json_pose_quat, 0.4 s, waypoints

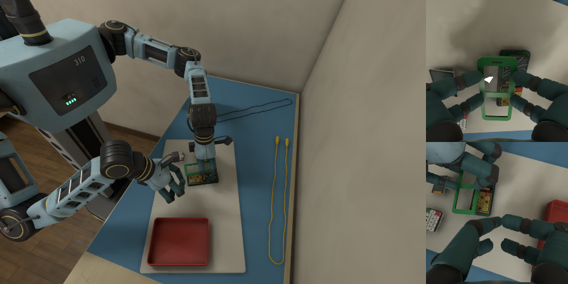R 518 -71 74, 42 41 -81, 69 -72 0, 0, tips 1 0 132, 19 12 105, -19 13 105, -19 -13 105. L 547 34 29, 9 -13 -99, 60 -79 16, 34, tips 19 25 110, 19 -25 111, -19 -25 111, -19 25 110. Base. Camera 715 -296 614, -26 59 -77, 90 43 3
{"right": {"position": [0.518, -0.071, 0.074], "rotation": [0.116, -0.883, -0.356, -0.285], "gripper": 0.000, "thumb": [0.001, 0.000, 0.132], "index": [0.019, 0.012, 0.105], "middle": [-0.019, 0.013, 0.105], "ring": [-0.019, -0.013, 0.105]}, "left": {"position": [0.547, 0.034, 0.029], "rotation": [0.074, 0.945, 0.319, 0.024], "gripper": 0.034, "thumb": [0.019, 0.025, 0.110], "index": [0.019, -0.025, 0.111], "middle": [-0.019, -0.025, 0.111], "ring": [-0.019, 0.025, 0.110]}, "base": [0.000, 0.000, 0.000]}

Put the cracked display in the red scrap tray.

{"right": {"rotation": [0.117, -0.883, -0.356, -0.285], "middle": [-0.019, 0.013, 0.106], "ring": [-0.019, -0.013, 0.106]}, "left": {"position": [0.547, 0.031, 0.044], "rotation": [-0.008, 0.948, 0.320, -0.001], "gripper": 0.019, "thumb": [0.019, 0.007, 0.098], "index": [0.019, 0.001, 0.091], "middle": [-0.019, 0.001, 0.091], "ring": [-0.019, -0.001, 0.091]}}
